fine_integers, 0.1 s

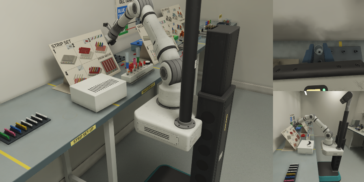R 780 -293 959, 64 9 -76, 12 -99 -1, 23. Base. Camera -444 1002 1463, 53 -73 -43, -82 -58 -2
77997,-29309,95883,-28903,-1728,-10682,2308,0,0,0

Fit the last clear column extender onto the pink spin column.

74491,-29977,98338,-28583,-806,-10664,2022,11,0,0
